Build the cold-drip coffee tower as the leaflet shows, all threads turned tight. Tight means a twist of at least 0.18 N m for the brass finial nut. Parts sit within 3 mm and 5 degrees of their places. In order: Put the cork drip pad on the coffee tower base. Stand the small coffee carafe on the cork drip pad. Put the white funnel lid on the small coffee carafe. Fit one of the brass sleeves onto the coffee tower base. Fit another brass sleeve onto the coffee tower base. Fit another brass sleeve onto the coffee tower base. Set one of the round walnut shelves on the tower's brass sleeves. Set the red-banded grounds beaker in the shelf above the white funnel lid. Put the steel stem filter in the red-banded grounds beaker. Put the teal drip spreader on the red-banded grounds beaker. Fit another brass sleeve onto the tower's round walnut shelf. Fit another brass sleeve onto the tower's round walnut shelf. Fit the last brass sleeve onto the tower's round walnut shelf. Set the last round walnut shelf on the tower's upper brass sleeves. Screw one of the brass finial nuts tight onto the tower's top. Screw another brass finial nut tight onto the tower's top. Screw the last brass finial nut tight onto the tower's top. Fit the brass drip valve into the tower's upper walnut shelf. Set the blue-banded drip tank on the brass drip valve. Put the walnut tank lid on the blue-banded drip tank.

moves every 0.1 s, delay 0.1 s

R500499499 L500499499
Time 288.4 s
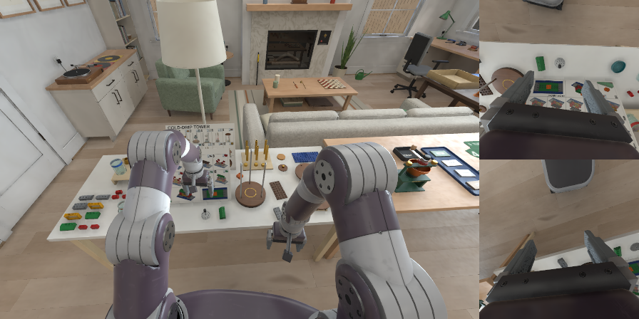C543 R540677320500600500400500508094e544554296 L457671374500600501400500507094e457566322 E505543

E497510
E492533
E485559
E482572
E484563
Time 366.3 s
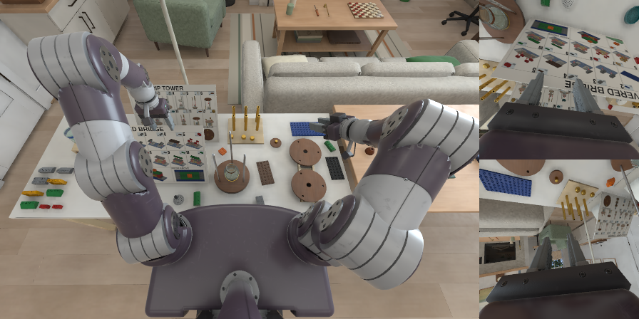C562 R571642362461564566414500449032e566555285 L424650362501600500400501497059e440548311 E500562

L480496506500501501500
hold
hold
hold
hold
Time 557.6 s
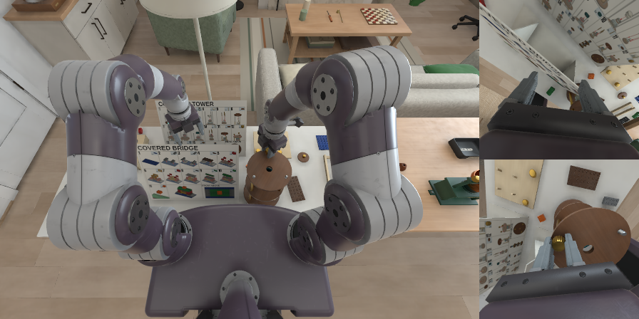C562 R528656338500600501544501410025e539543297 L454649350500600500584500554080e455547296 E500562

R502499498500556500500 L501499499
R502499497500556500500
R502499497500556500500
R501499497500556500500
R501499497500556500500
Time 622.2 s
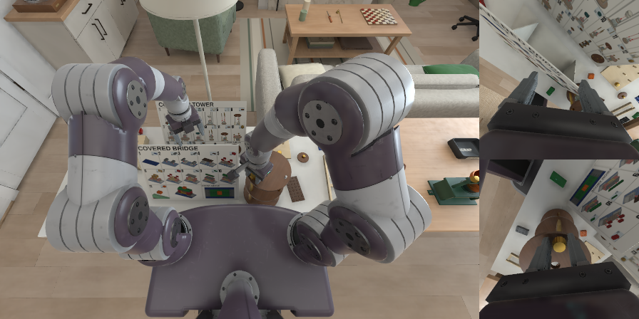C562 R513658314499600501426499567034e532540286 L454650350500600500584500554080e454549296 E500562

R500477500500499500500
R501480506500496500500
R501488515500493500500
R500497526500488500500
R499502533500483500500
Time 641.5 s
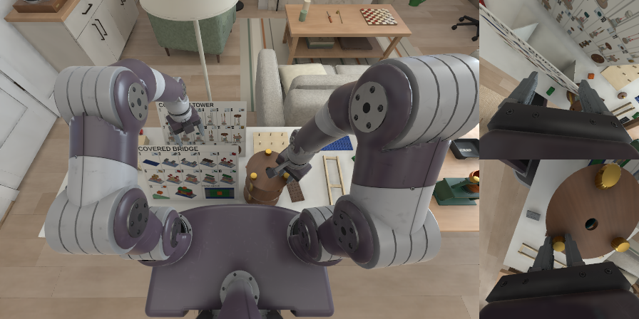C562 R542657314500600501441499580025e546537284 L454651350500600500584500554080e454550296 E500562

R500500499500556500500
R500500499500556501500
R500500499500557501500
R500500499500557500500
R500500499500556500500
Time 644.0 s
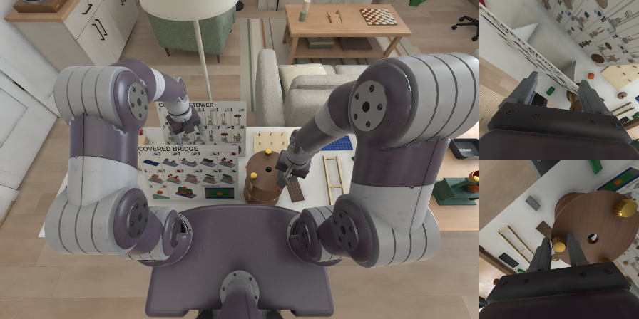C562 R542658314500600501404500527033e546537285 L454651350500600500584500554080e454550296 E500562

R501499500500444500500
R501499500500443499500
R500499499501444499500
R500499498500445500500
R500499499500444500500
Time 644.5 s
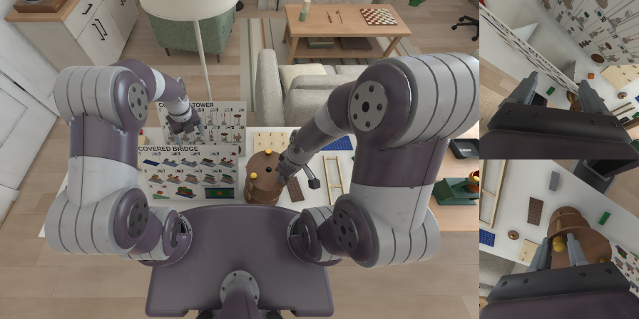C562 R542657314500600501436501423033e546537285 L454651350500600500584500554080e454550296 E500562

R500500499500444500500
R500500499500444500500
R500500499500444500500
R500499499501444500500
R500499499501444500500
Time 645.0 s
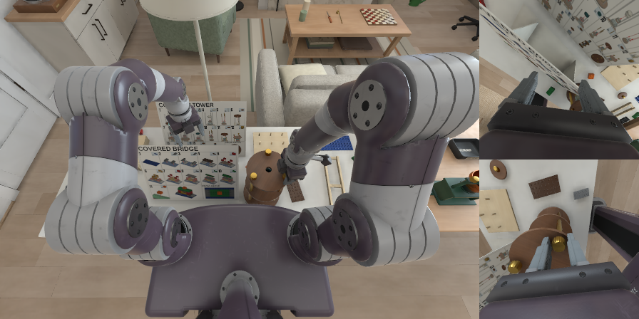C562 R542658314500600501535501406033e546537285 L454651350500600500584500554080e454550296 E500562

R500499499500445499500
R500499499500444499500
R500500499500444500500
R500500499500447500500
R500499499500467500500
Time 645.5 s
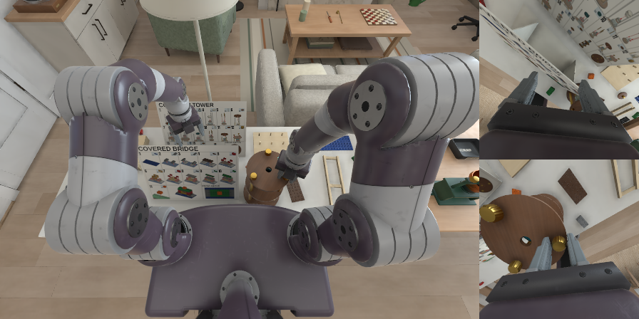C562 R542658314500600501596500471033e546537285 L454651350500600500584500554080e454550296 E500562

R500499499500488500500
hold
hold
R500499499501523500488
R500499499501546500500
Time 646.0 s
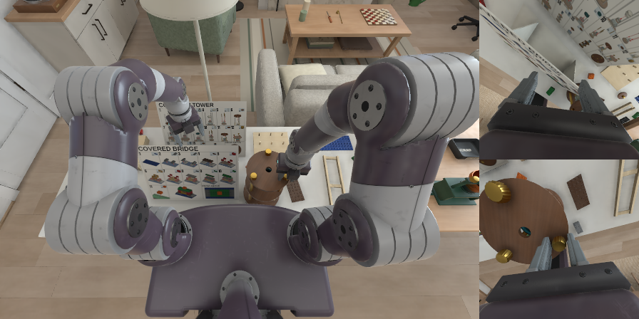C562 R542658314500600501599500487033e545537285 L454651350500600500584500554080e454550296 E500562

R500500499500556501500
R500500499500556501500
R501500499500556500500
R501500499500556500495
R501500499500557500500
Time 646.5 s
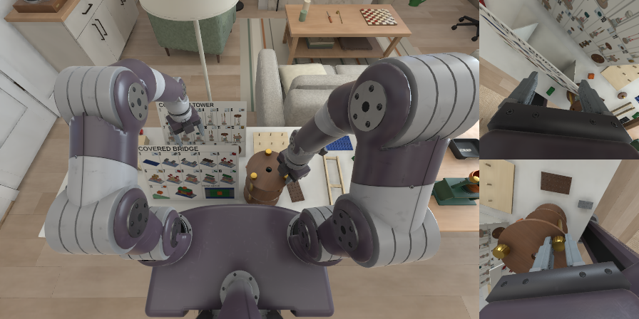C562 R542658314500600501541501409025e546537285 L454651350500600500584500554080e455550296 E500562

R501500499500556500500
R501500499500556501500
R501500499500556501500
R501500498500557500500
R501500498500555500500
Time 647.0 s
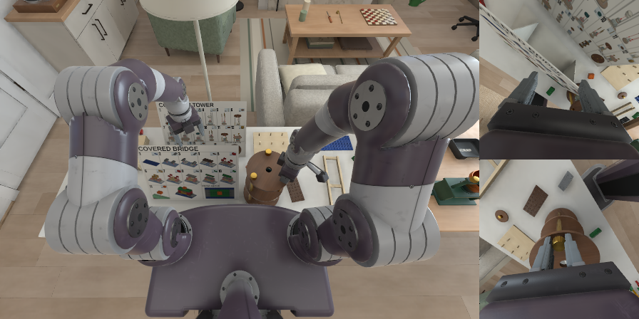C562 R542658314500600501433501426025e546537285 L454651350500600500584500554080e454550296 E500562

R500500498500555500500
R500500498500556500500
R500500498500556501500
R500500498500556501500
R500500498500556500500
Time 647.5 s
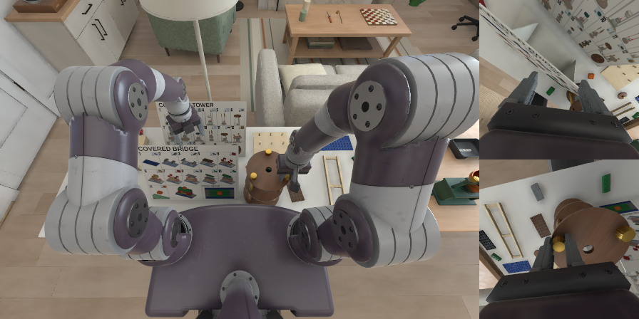C562 R542658314500600501400500509025e545537285 L454651350500600500584500554080e454550296 E500562

R500500498500555500500
R500500498500555501500
R500500498500556501500
R500500498500557501500
R500500499500556500500e500502497
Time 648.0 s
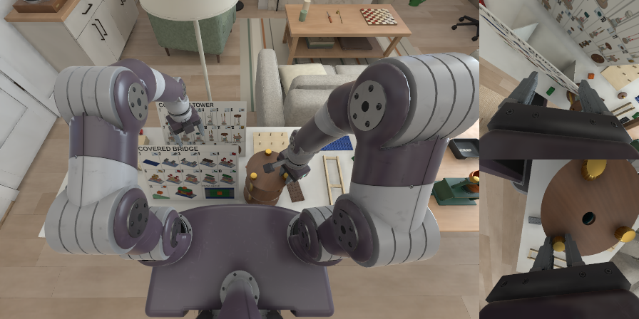C562 R542658314500600501457499590025e546537285 L454651350500600500584500554080e454550296 E500562

R500500499500557500500
R500500499500556500500
R500500499500555500500
R500500499501557500500
R500500499501557500500
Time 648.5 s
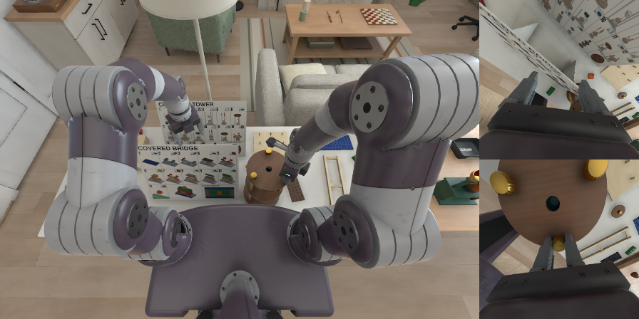C562 R542657314500600500556499583025e546537284 L454650350500600500584500554080e454549296 E500562

R500500499500552500500
R500500499500533500500
hold
hold
hold
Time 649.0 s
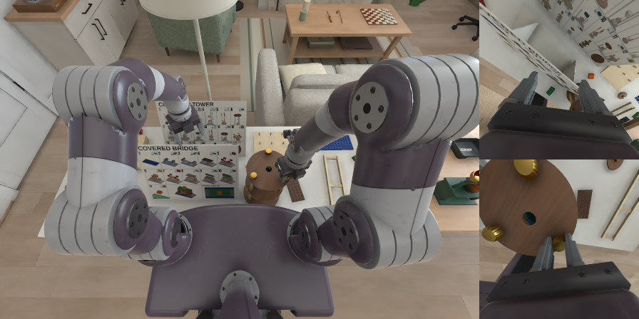C562 R542657314500600500593500536025e546537284 L454650350500600500584500554080e454549296 E500562

R500500499500477500510
R500500499500454500508
R500499499500445500500
R500499499500444500500
R500499499500443500500
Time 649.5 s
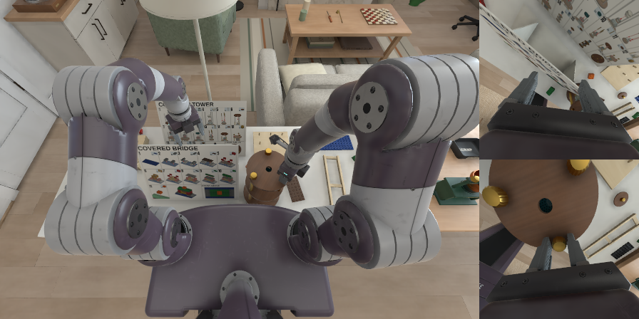C562 R542657314500600501554499584033e546537284 L454650350500600500584500554080e454549296 E500562

R500500499500443500500
R500500499500444500500
R500499499500444500500
R500499499500445500500
R500499499500445500500
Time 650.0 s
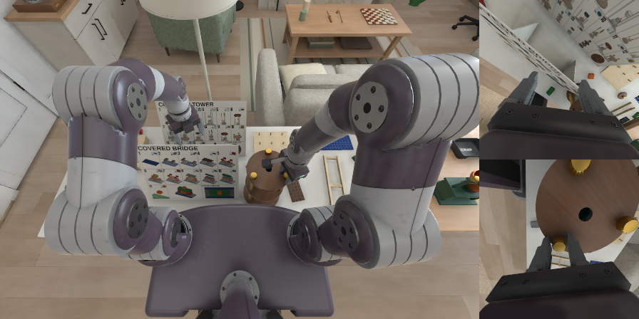C562 R542657314500600501445499583033e546537284 L454650350500600500584500554080e454549296 E500562

R500500499500445500500
R500500499500445500500
R500499499500445500500
R500499499500444499500
R501499499500444499500
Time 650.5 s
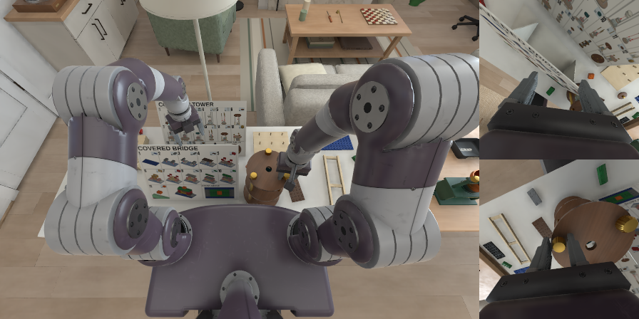C562 R542657314500600501400500505033e546537284 L454650350500600500584500554080e454549296 E500562

R500500499500444500500
R500500499500445500500
R500499499500445500500
R500499499500444499500
R500499500500444499500
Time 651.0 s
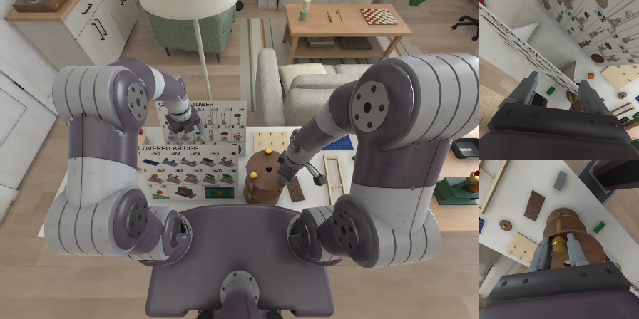C562 R542657314500600501454501411033e546537284 L454650350500600500584500554080e454549296 E500562

R500499500500445500500
R501500499500444500500
R501500499500444500500
R500499499500444500500
R500499499501444500500
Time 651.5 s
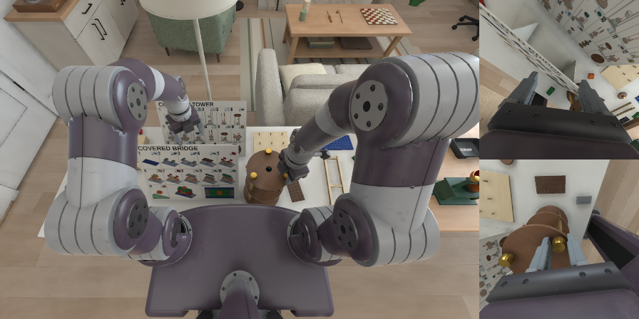C562 R542657314500600500554500416033e546537284 L454650350500600500584500554080e454549296 E500562

R500499499501444500500
R500499499500444500500
R500499499500448500500
R500500499500467500500
hold
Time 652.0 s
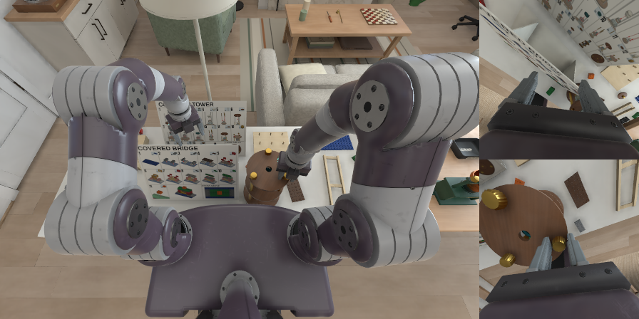C562 R542657314500600501599500487033e546537284 L454650350500600500584500554080e454549296 E500562

hold
hold
R500499499500523500488
R500499499500546500500
R500499499500555500500
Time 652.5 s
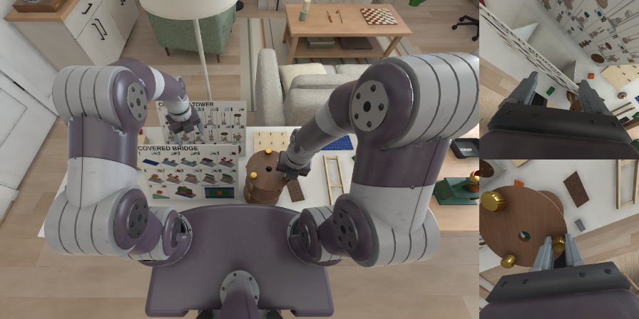C562 R542657314500600501591500460025e546537284 L454650350500600500584500554080e454549296 E500562

R500499499500557500500
R500499499500556500495
R500500499500557500500
R501500499500557500500
R501500499500556500500
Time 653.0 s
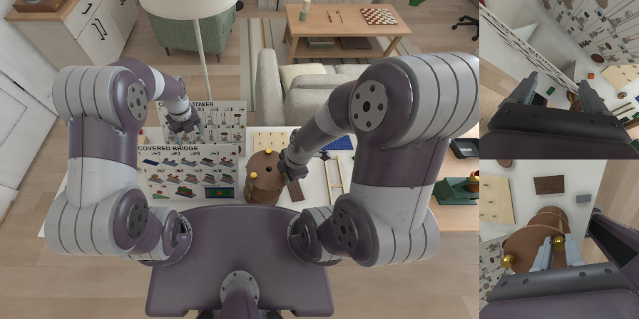C562 R542657314500600501521501402025e546537284 L454650350500600500584500554080e454549296 E500562

R501500499500557500500
R501500499500555500500
R501500499500556500500
R501500498500557500500
R500500498500557500500
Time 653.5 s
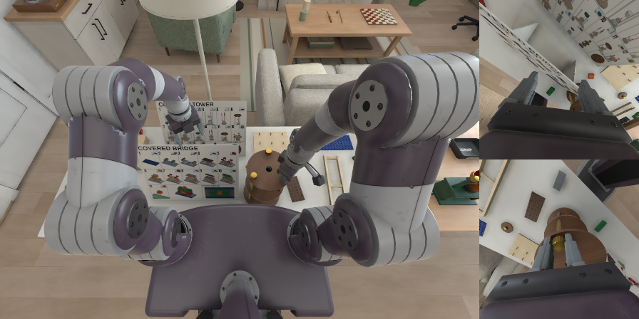C562 R542657314500600501426500433025e546537285 L454650350500600500584500554080e454549296 E500562

R500500498500556500500
R500500498501556500500
R500500498501555500500
R500500498500556500500
R500500498500557501500
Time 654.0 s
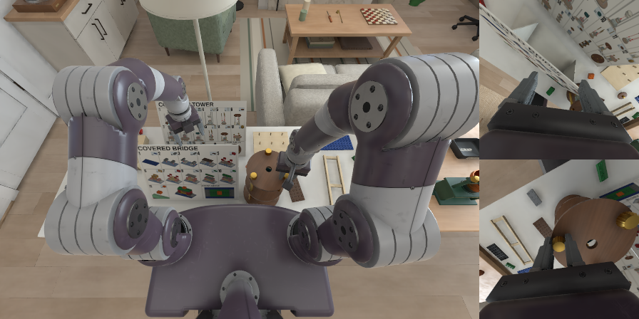C562 R542657314500600501405500530025e545537284 L454650350500600500584500554080e454549296 E500562

R500500498500556501500
R500500498500555501500
R500500498500556501500
R500500498500556500500
R500500499500556500500
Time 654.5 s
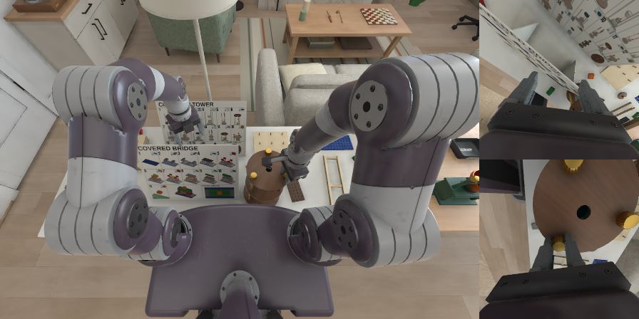C562 R542657314500600501479499598025e546537284 L454650350500600500584500554080e454549296 E500562

R500500499500556500500
R500500499500555500500
R500500499500556500500
R500500499500557500500
R500500499500553500500
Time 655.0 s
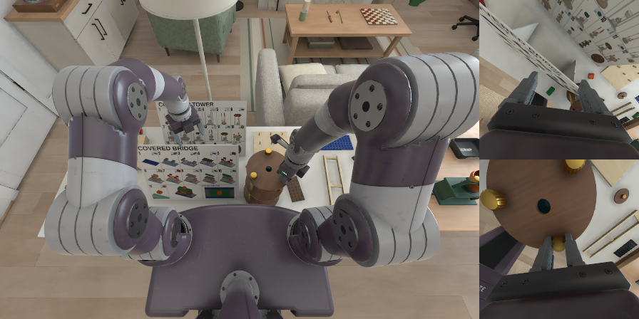C562 R542657314500600501573499568025e546537285 L454650350500600500584500554080e454549296 E500562

R500500499501533500500
R500500499501512500500
hold
R500500499500500500500
hold
R500500499500496500510
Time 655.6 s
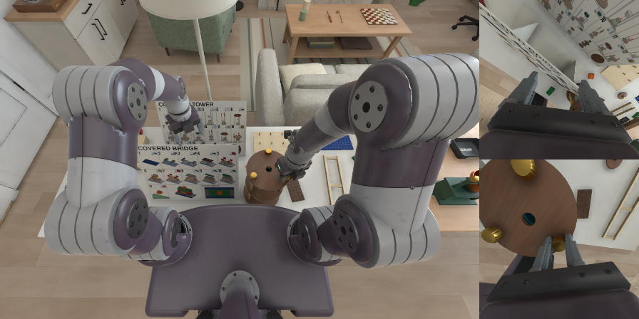C562 R542657314500600501594500534025e545537284 L454650350500600500584500554080e454549296 E500562

R500500499500477500508
R500500499500456500500
R500499499500445500500
R500499499500443500500
R500499499500443500500
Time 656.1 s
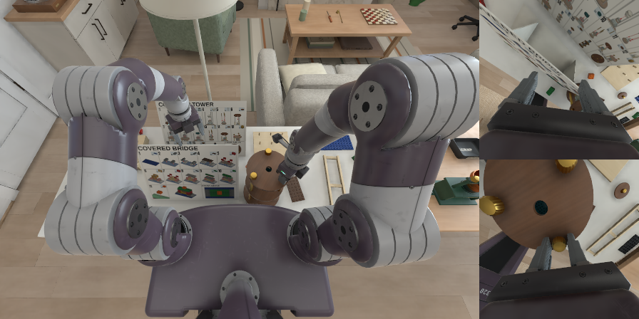C562 R542657314500600501564499577033e546537284 L454650350500600500584500554080e454549296 E500562

R500499499500444500500
R500499499500445500500
R500499499500445500500
R500500500500444500500
R500500500500444500500
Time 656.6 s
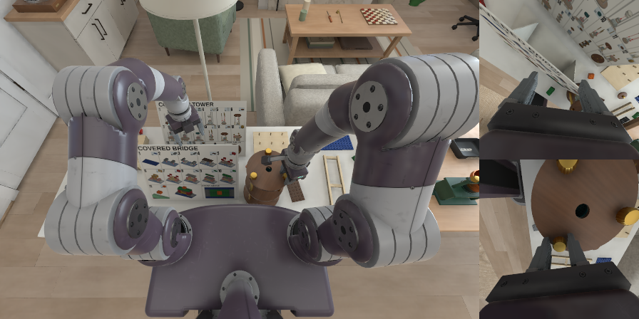C562 R542657314500600501465499594033e546537284 L454650350500600500584500554080e454549296 E500562

R500499499500444500500
R500499499500444499500
R500499499500443499500
R500500499500443500500
R501500499500444500500
